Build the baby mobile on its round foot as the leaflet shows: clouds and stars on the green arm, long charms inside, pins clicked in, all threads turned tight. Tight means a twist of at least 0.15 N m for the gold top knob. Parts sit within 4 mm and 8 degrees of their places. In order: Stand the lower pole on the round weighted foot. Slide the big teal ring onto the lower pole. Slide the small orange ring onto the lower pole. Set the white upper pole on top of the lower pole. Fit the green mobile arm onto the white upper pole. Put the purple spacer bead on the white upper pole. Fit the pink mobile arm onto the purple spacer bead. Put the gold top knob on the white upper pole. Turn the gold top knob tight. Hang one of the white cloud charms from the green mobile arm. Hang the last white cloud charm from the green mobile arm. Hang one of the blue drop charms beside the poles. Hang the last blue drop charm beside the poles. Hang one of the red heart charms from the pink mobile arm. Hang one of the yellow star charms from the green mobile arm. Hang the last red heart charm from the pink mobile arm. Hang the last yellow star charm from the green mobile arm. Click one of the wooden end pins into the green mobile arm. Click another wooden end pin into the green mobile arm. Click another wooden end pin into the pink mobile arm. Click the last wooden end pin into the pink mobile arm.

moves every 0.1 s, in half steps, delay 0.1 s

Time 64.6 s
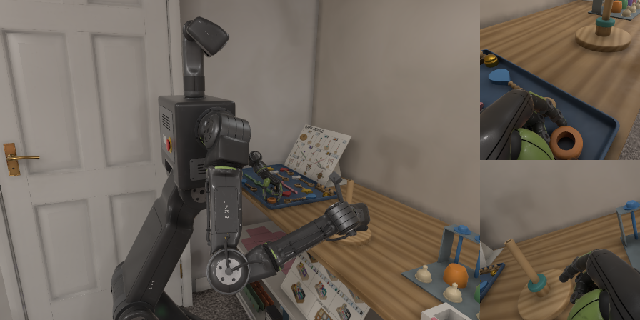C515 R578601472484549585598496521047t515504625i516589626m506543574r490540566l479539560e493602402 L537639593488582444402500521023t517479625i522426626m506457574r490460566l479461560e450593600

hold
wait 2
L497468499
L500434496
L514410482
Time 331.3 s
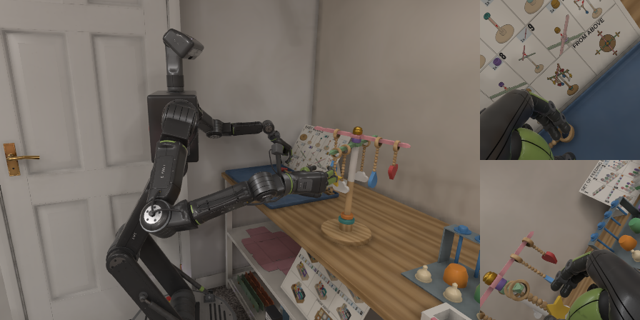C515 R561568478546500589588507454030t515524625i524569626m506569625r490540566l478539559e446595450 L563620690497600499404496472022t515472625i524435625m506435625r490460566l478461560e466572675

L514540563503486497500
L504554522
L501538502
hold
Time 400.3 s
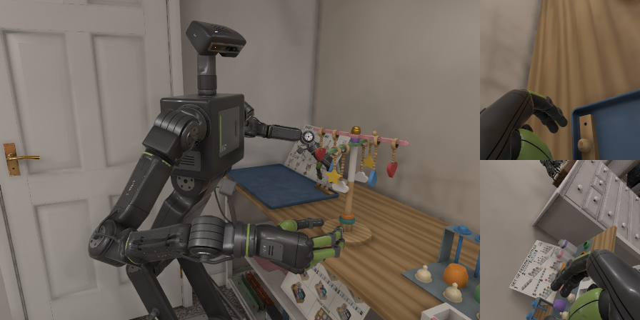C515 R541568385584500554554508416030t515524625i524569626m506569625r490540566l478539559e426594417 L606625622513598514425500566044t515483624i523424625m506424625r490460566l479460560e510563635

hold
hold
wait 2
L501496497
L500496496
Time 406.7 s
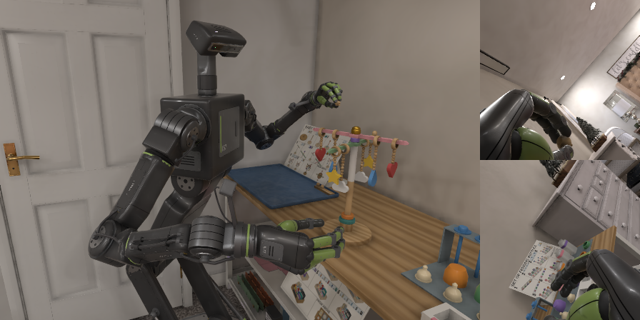C515 R541568385584500554554508416030t515524625i524569626m506569625r490540566l478539559e426594417 L585522539535538414514588545008t516464623i523441624m506440624r490458556l478458551e529574624

L425436424497532471500e569462479
L423442423502532471500e571452479
L421450424504530471500t500481492r500499499
L421456426506528472500e587468436
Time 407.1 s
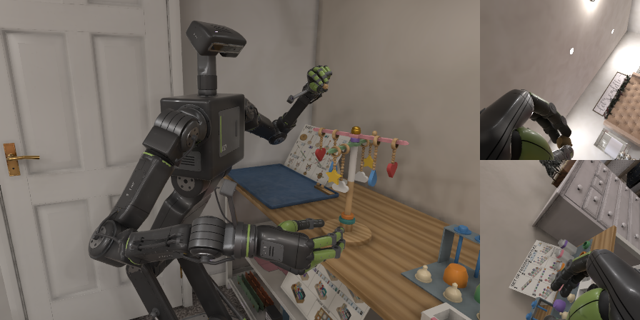C515 R541568385584500554554508416030t515524625i524569626m506569625r490540566l478539559e426594417 L568508522520530407542583536008t516464623i523441624m506440624r490458556l478458551e544565619

L422468421512530471500e599478403
L423478414520530473500e601468379
L430494405532528472500e591436381
L440512401544524470500
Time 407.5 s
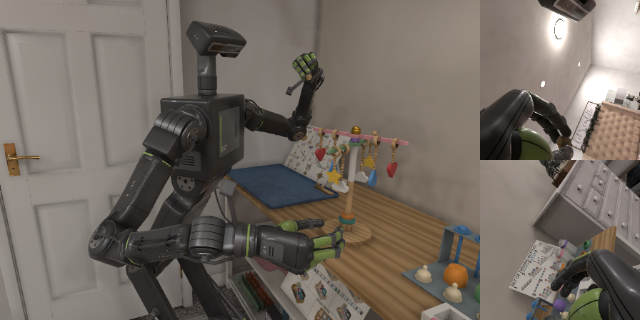C515 R541568385584500554554508416030t515524625i524569626m506569625r490540566l478539559e426594417 L551501505507537407566568532008t516463623i523441624m506440624r490457556l478458551e564558601

L467538416554516473500
L499558436560506479500
L537574464562496489500
L565584490562488493500
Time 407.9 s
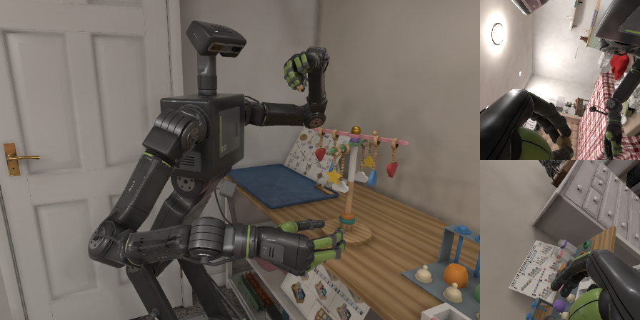C515 R541568384584500554554508416030t515524625i524569626m506569625r490540566l478539559e426594417 L544510487506568427581539543008t516463623i523441624m506440624r490457556l478458551e576539580

L582586511559484496500
L586584522556482500500e500482496
L581582526550482502500e499486503
L571578528543482500500t499482492e500496500
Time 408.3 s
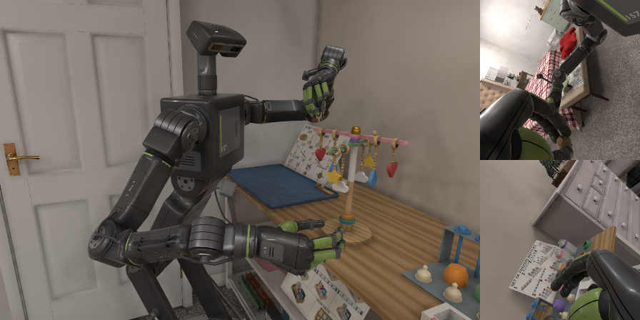C515 R541568384584500554554508416030t515524625i524569626m506569625r490540566l478539559e426594417 L560530488513593465576513563008t516463623i523441624m506440624r490457556l478458551e577533576

L547570520528488500500e500510500
L517558511513496499500
L502538506
hold
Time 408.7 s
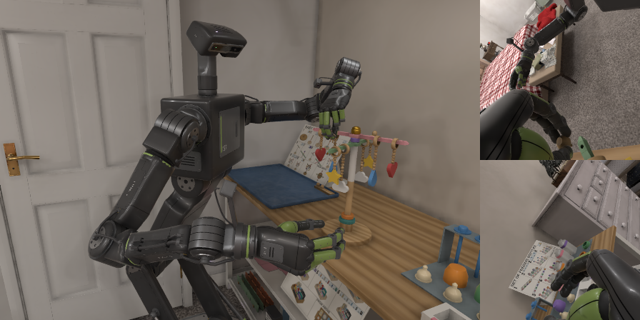C515 R541569384584500554554508416030t515524625i524569626m506569625r490540566l478539559e426594417 L571546493514598488571499571008t515464623i523441624m506440624r490457556l478458551e576535577

hold
hold
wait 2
L498498505
hold
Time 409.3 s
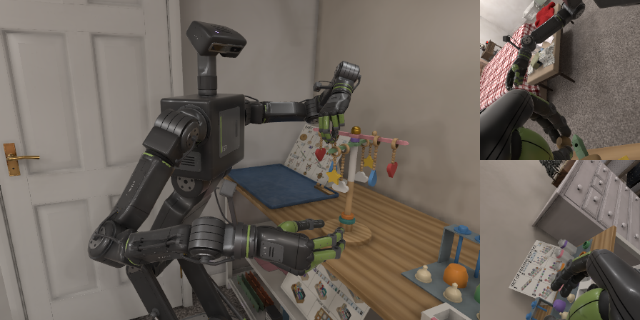C515 R541568384584500554554508416030t515524625i524569626m506569625r490540566l478539559e426594417 L571548493514598488571499571008t515464623i523441624m506440624r490457556l478458551e576536578

hold
hold
L502500506503500512500
L505502507504500522500
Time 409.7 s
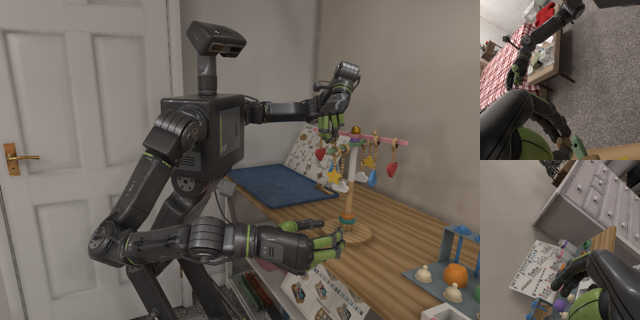C515 R541568384584500554554508416030t515524625i524569626m506569625r490540566l478539559e426594417 L571548493513598488571499571008t515464623i523441624m506440624r490457556l478458551e576536578

L504502505503500518500
hold
hold
hold
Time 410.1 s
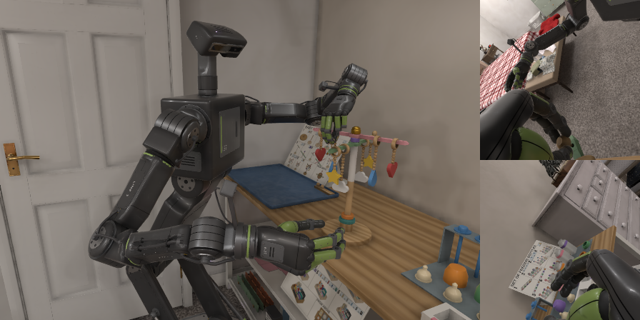C515 R541568384584500554554508416030t515524625i524569626m506569625r490540566l478539559e426594417 L572548494503599490571505571008t515464623i523441624m506440624r490457556l478458551e576538577

hold
L500500500
L502504499
L500506500
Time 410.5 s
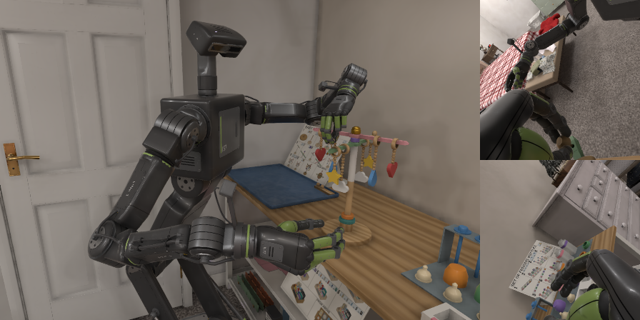C515 R541568384584500554554508416030t515524625i524569626m506569625r490540566l478539559e426594417 L572548494503599490571505571008t515464623i523441624m506440624r490457556l478458551e576538577

L498506501
hold
hold
hold
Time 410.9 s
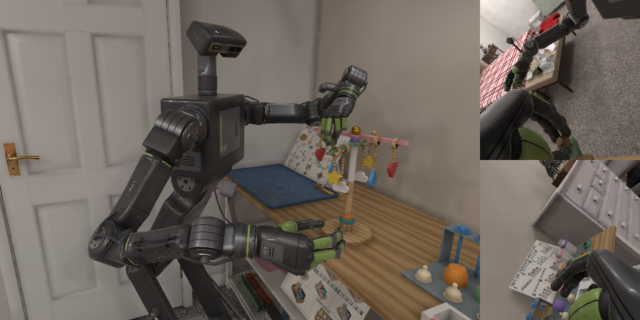C515 R541568384584500554554508416030t515524625i524569626m506569625r490540566l478539559e426594417 L572550493503599490571505571008t515464622i523441624m506439624r490457556l478458551e576538576

hold
hold
hold
hold
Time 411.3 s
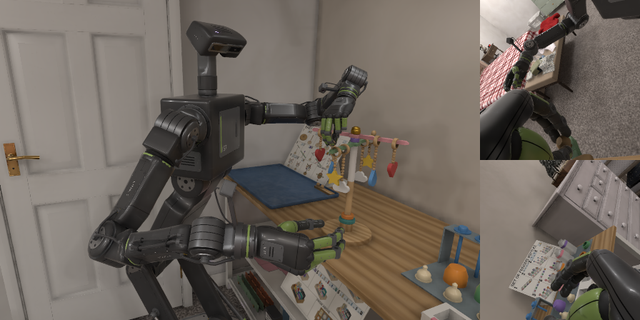C515 R541568384584500554554508416030t515524625i524569626m506569625r490540566l478539559e426594417 L572550493503599490571505571008t515464622i523441624m506439624r490457556l478458551e576538576

hold
hold
hold
hold
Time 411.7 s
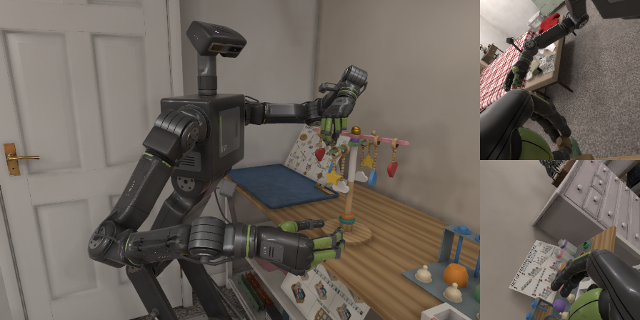C515 R541568384584500554554508416030t515524625i524569626m506569625r490540566l478539559e426594417 L572550493503599490571505571008t515464622i523441624m506439624r490457556l478458551e576538576

Lt500482494m500512494
hold
hold
hold
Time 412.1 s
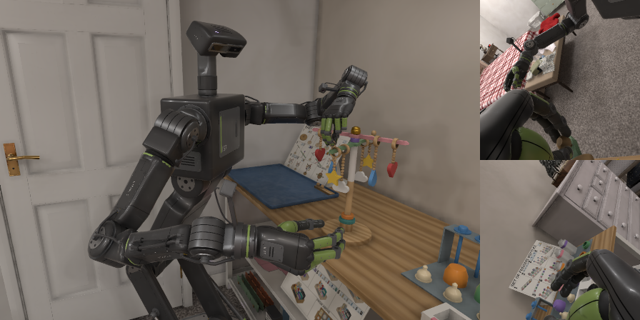C515 R541568384584500554554508416030t515524625i524569626m506569625r490540566l478539559e426594417 L572550493503599490571505571009t515464623i523441624m506440624r490457556l478458551e576538576

L499492503
L499488503
L499490503
hold
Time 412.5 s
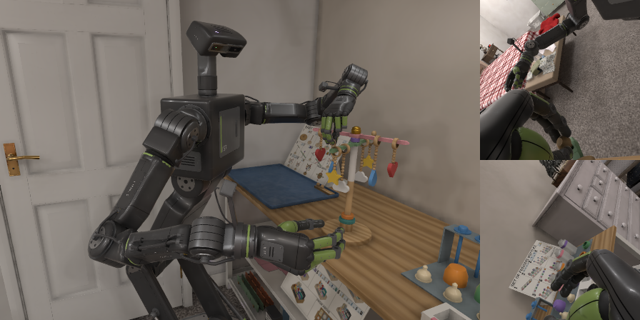C515 R541568384584500554554508416030t515524625i524569626m506569625r490540566l478539559e426594417 L572548493503599490571505571009t515464623i523441624m506440624r490457556l478458551e577538576

hold
hold
L497498503
hold
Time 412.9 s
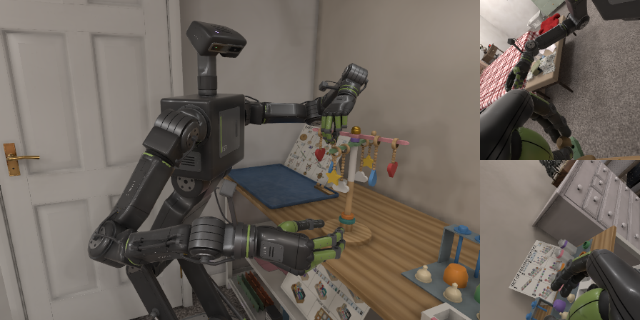C515 R541568384584500554554508416030t515524625i524569626m506569625r490540566l478539559e426594417 L572548493503599490571505571009t515464623i523441624m506440624r490457556l478458551e577538576

hold
L501498504
L503498503
L501498504
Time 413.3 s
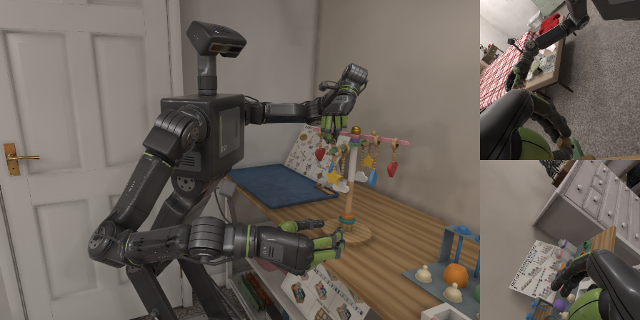C515 R541568384584500554554508416030t515524625i524569626m506569625r490540566l478539559e426594417 L572548493503599490571505571009t515464623i523441624m506440624r490457556l478458551e577538576

hold
Lt501481492i499507498
hold
L499500503
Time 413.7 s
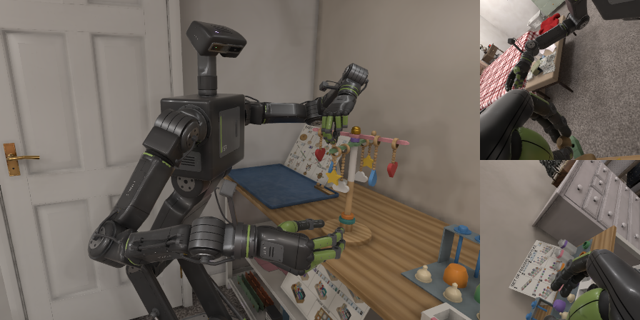C515 R541568384584500554554508416030t515524625i524569626m506569625r490540566l478539559e426594417 L572548493503599490571505571009t515464623i524441624m506439624r490457556l478458551e577538576

L499502503
L498504501
L498506501
L498506501
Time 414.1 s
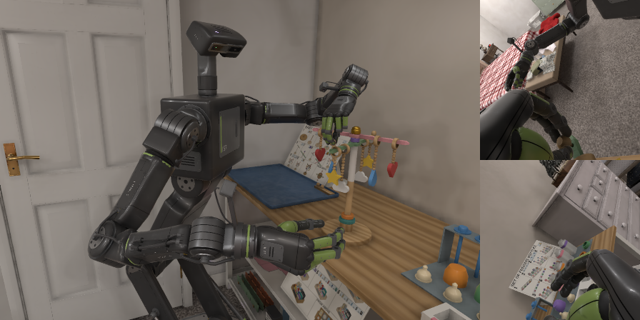C515 R541568384584500554554508416030t515524625i524569626m506569625r490540566l478539559e426594417 L572549493503599490570505571008t515464623i524441624m506439624r490457556l478458551e577538576

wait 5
L500500504
hold
hold
L492504497506500493500
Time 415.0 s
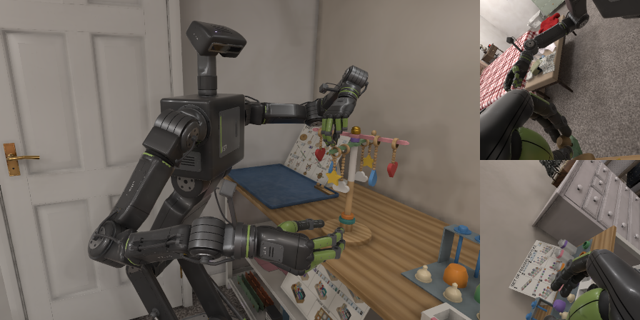C515 R541568384584500554554508416030t515524625i524569626m506569625r490540566l478539559e426594417 L572550493503599490571505571008t515463623i524441625m506439624r490457556l478458551e576539576

L485510489511500489500
L482512486511500489500
L482512486509500490500
L482512486507500491500
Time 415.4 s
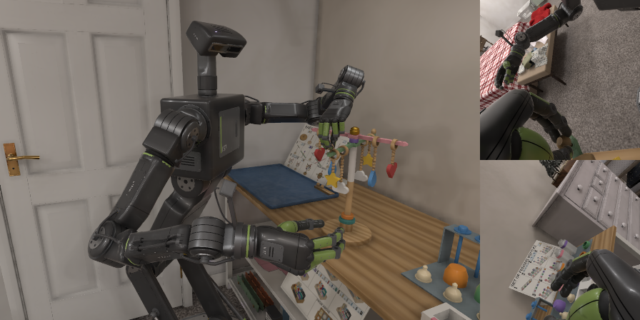C515 R541568384584500554554508416030t515524625i524569626m506569625r490540566l478539559e426594417 L570552490510599497571496571008t515463623i524441625m506439624r490457556l478458551e577537573

L484512487508500493500
L490508495
L496502501
hold
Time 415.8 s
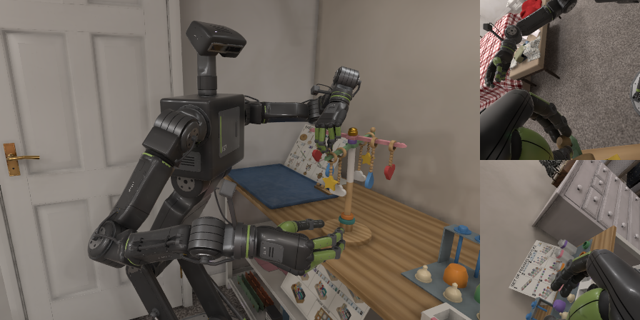C515 R541568384584500554554508416030t515524625i524569626m506569625r490540566l478539559e426594417 L567554488514599501570489570008t515463623i524441624m506439624r490457556l478458551e578536569

hold
hold
L499500503
Lt502482493m499513494
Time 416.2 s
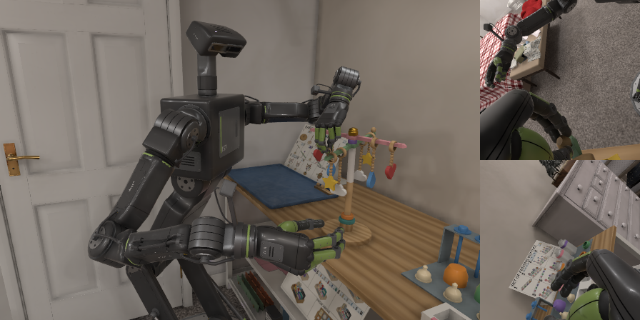C515 R541568384584500554554508416030t515524625i524569626m506569625r490540566l478539559e426594417 L567554488514599501570490570008t515463623i524441625m506439624r490457556l478458551e578536569

hold
hold
hold
hold
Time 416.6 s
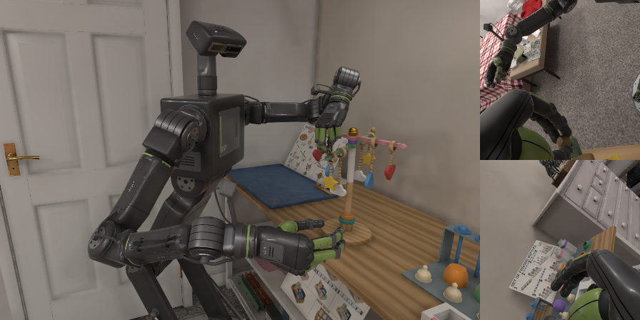C515 R541568384584500554554508416030t515524625i524569626m506569625r490540566l478539559e426594417 L567554488514599501570490570008t516464623i524441625m506440624r490457556l478458551e578536569

hold
hold
hold
hold
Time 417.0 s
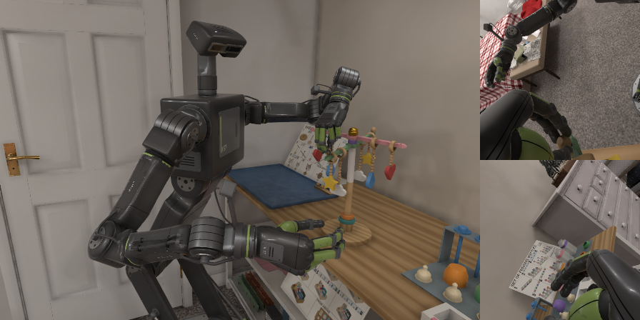C515 R541568384584500554554508416030t515524625i524569626m506569625r490540566l478539559e426594417 L567554488514599501570490570008t516464623i524441625m506440624r490457556l478458551e578536569

L498504501503498501500
L497508499507498502500
L497510499509500501500
L497512499508500499500
L500510500
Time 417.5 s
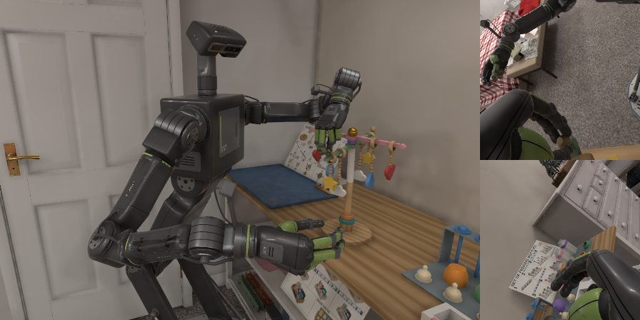C515 R541568384584500554554508416030t515524625i524569626m506569625r490540566l478539559e426594417 L567555487513599505570488570008t516464623i524441625m506440624r490457556l478458551e578535567

hold
hold
Lt499482493
hold
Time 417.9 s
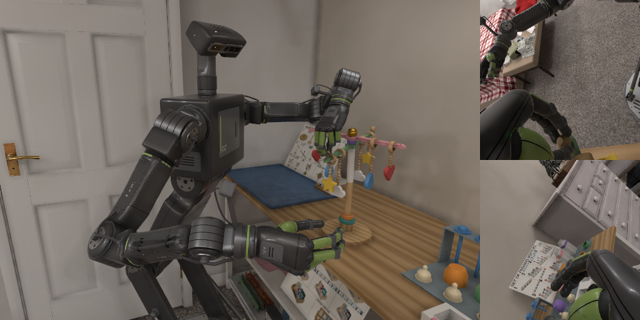C515 R541568384584500554554508416030t515524625i524569626m506569625r490540566l478539559e426594417 L566556487513599507570486570008t516464623i524441625m506440624r490457556l478458551e578535566

hold
hold
hold
hold
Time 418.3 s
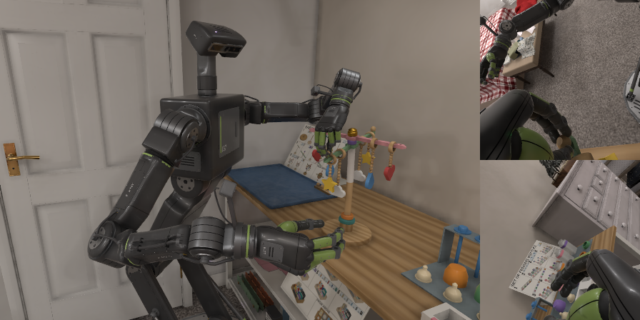C515 R541568384584500554554508416030t515524625i524569626m506569625r490540566l478539559e426594417 L566556487513599507570486570008t516464623i524441625m506440624r490457556l478458551e578535566

hold
hold
L500508504504498500500
L499512503507498502500
L499516503507498502500
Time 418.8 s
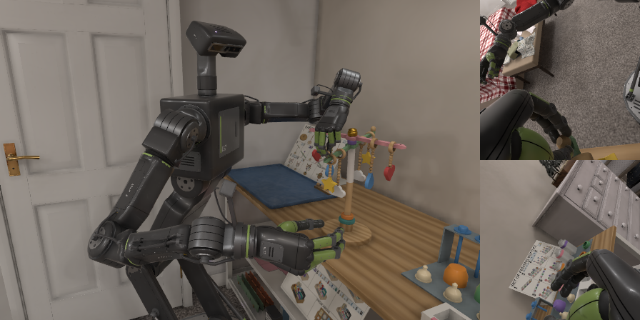C515 R541568384584500554554508416030t515524625i524569626m506569625r490540566l478539559e426594417 L566556487513599508570486570008t516464623i524441625m506440624r490457556l478458551e578535566

L501518502507498502500
L501518504507500502500
L502518506507500502500
L502514506
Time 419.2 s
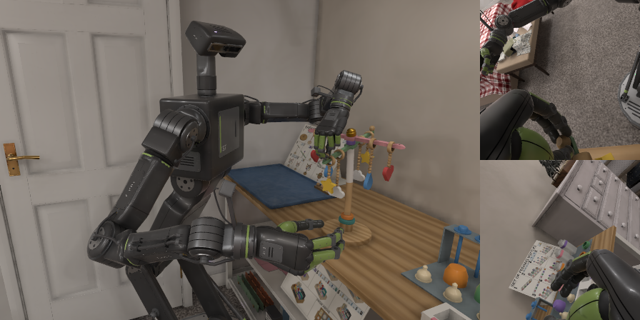C515 R540568384584500554554508416030t515524625i524569626m506569625r490540566l478539559e426594417 L566558486512599512569483570008t516463623i524441625m506440624r490457556l478458551e578535564

hold
hold
hold
hold
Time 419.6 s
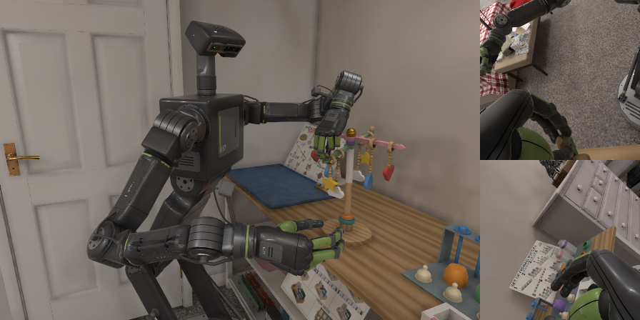C515 R540568384584500554554508416030t515524625i524569626m506569625r490540566l478539559e426594417 L565558486511599513569483570008t516463623i524441624m506440623r490457556l478458551e578535563

Lt499482493i498508497m500511496
hold
hold
L507504512494500500500
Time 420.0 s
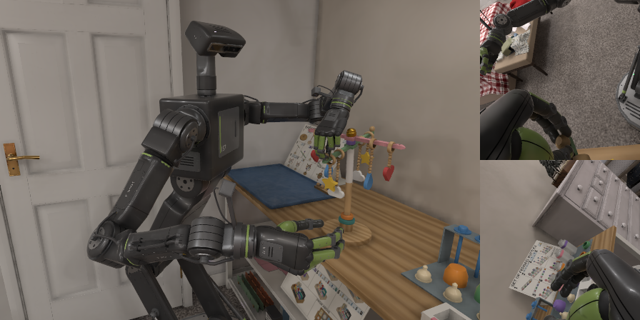C515 R540568384584500554554508416030t515524625i524569626m506569625r490540566l478539559e426594417 L565558486511599513569483570008t516463623i524441624m506440623r490457556l478458551e578535563

L511494517486500501500e499504535
L514488520482500503500e498506537
L513486523484500502500
L512486521486500503500
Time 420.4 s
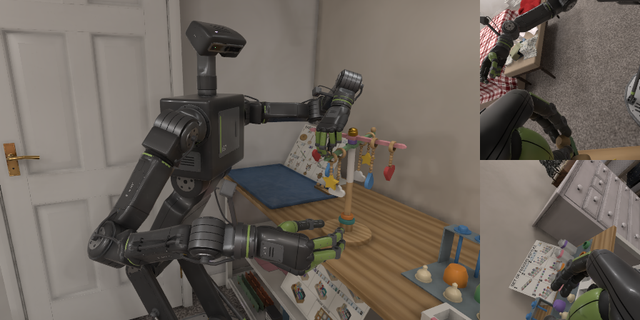C515 R541568384584500555554508416030t515524625i524569626m506569625r490540566l478539559e426594417 L567556488510599504569490571008t515463623i524441624m506440624r490457556l478458551e578536568

L512486521489500504500
L512486519489500504500t499485494i499506498m500510495
L510484515491500504500t498490496i499504499m500508496
L510484513493500505500
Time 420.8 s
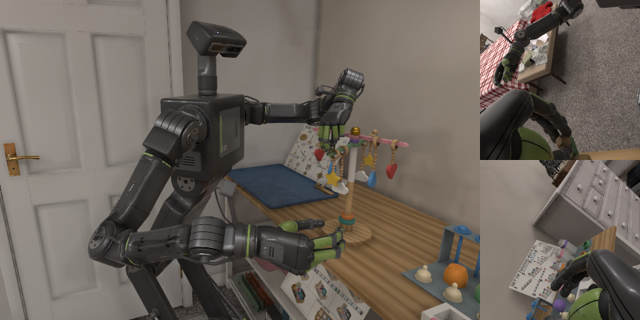C515 R541568384584500555554508416030t515524625i524569626m506569625r490540566l478539559e426594417 L570554491508600495569498572008t515464623i524441624m506440624r490457556l478458551e577538574

L510486513495500504500t498489496
L506490509497500503500
L500496504
hold
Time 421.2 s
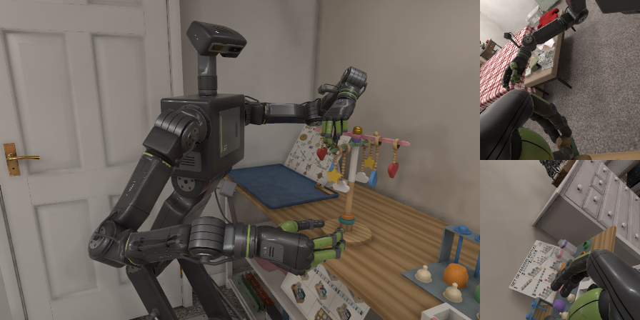C515 R541568384584500554554508416030t515524625i524569626m506569625r490540566l478539559e426594417 L572551493505600491569503572009t515464623i524441625m506440624r490457556l478458551e576538576

hold
hold
hold
hold
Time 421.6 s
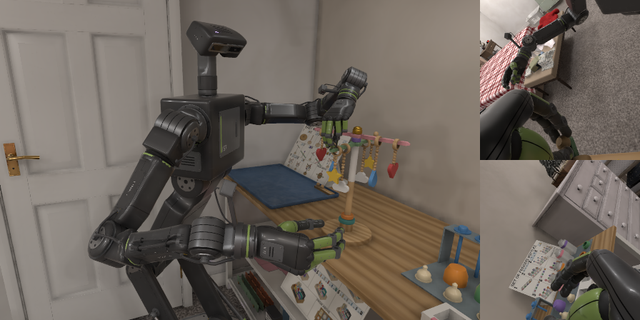C515 R541568384584500554554508416030t515524625i524569626m506569625r490540566l478539559e426594417 L572551493504600491569503572009t515464623i524441625m506440624r490457556l478458551e576538576

hold
hold
hold
Lt499493498i499502499m500504498
Lt500499500i500501500m500501500
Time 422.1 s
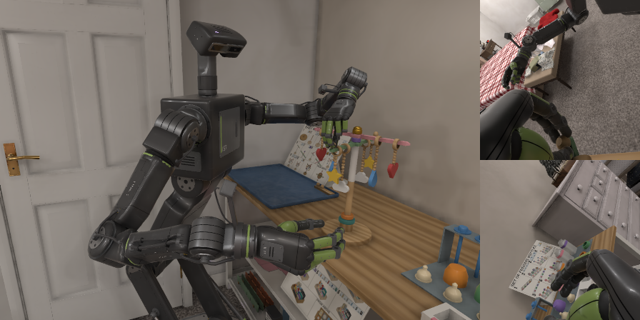C515 R541568384584500554554508416030t515524625i524569626m506569625r490540566l478539559e426594417 L572551493504600491569503572009t515465623i524441625m506440624r490457556l478458551e576538576

Lt500502500i500498500m500498500
Lt500504500i500496500m500496500
hold
hold
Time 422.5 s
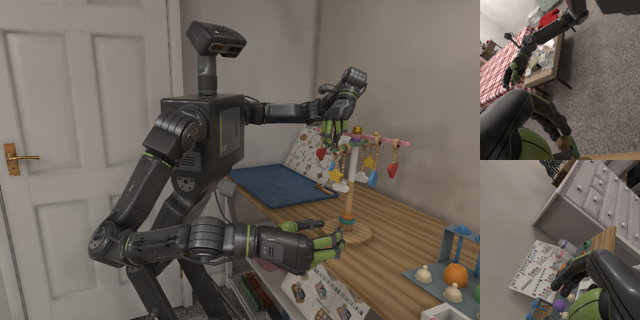C515 R541568384584500554554508416030t515524625i524569626m506569625r490540566l478539559e426594417 L572551493504600491569503572015t515468623i524438625m506436624r490457556l478458551e576538576

Lm500500499
Lm500501500
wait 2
L496498501
L496496501
L496496501t500501500i500499500m500499500r500501501l500501501
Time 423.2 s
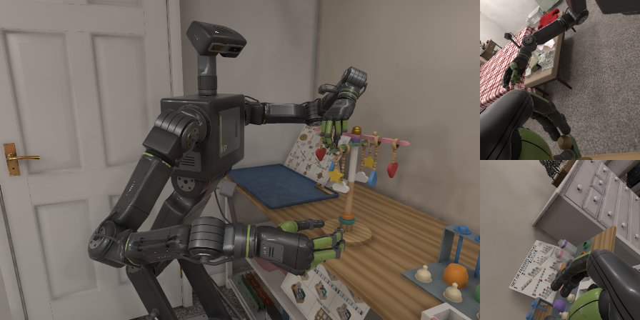C515 R541568384584500554554508416030t515524625i524569626m506569625r490540566l478539559e426594417 L572551493504600491569503572017t515469623i524437625m506436624r490457556l478458551e576538576

Lr500502502l500501502
L496498501t500502501i500498501m500498501r500501503l500501502
Lt500503501r500501507l501503503
Ll501502504
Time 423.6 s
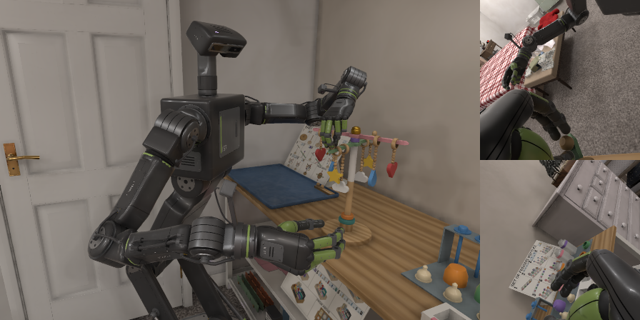C515 R541568384584500554554508416030t515524625i524569626m506569625r490540566l478539559e426594417 L572551493504600491569503572020t515470624i524436625m506435625r490459558l478459553e577538576

Li500499500
Lr500500502
Lr500500502l500500502
L499488503t501512500i500490500m500490500
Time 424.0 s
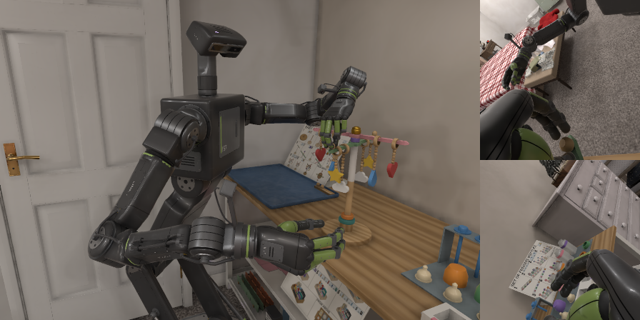C515 R541568384584500554554508416030t515524625i524569626m506569625r490540566l478539559e426594417 L571551492504600491569503572023t515472624i524434625m506434625r490460564l478461557e577538576

L500468504500496500500t501520500i500485500m500484500
L502460506500484500500t500515500r500500501l501500502
L505474507501462502500t500506500
L506492509501444504500
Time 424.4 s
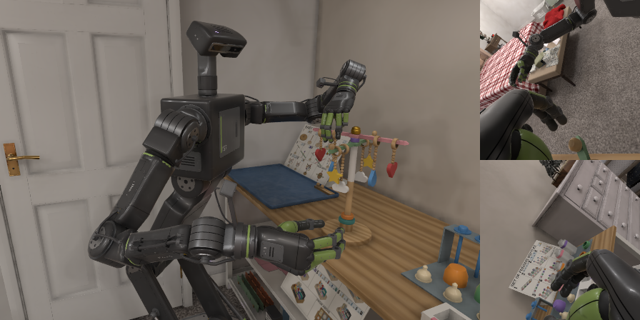C515 R541568384584500554554508416030t515524625i524569626m506569625r490540566l478539559e426594417 L572545493505600492563503578054t515489624i524420626m506419625r490460566l479461559e577536576

L504498511500438504500t500499500e489490547
L506500510500436504500e487484548
L508500510500436504500
L506500510501436504500
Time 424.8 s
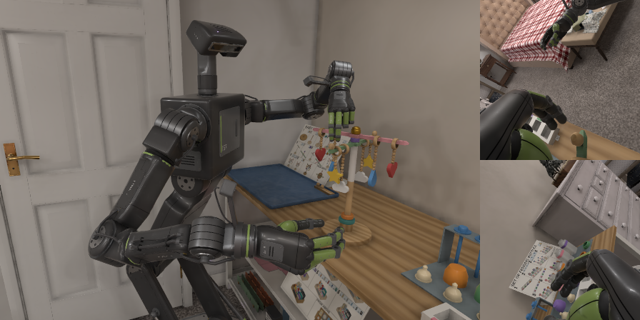C515 R541568384584500555554508416030t515524625i524569626m506569625r490540566l478539559e426594417 L574545495505600495520504598054t515488624i524419625m506418625r490460566l479461560e574533585

L506498509501436504500
L506498509501436504500
L506498510501436504500
L508498510500436504500
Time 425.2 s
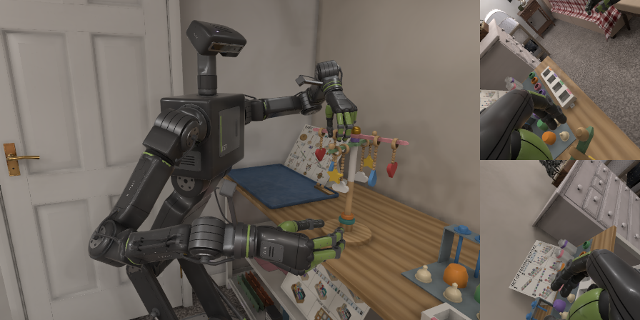C515 R541568384584500554554508416030t515524625i524569626m506569625r490540566l478539559e426594417 L575546496503600499472502596054t515488624i524419625m506418625r490460566l479461560e573529590

L508500510500436506500
L506506509501444504500
L502516506501460502500
L500526504501478502500
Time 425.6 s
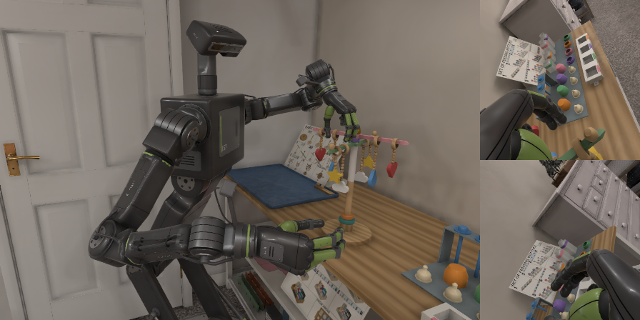C515 R541568384584500554554508416030t515524625i524569626m506569625r490540566l478539559e426594417 L577547498501600500434501575054t515488624i524419625m506418625r490460566l479461560e573525588

L500534504
L500536504500498500500e498512507
L500536504
L497526503
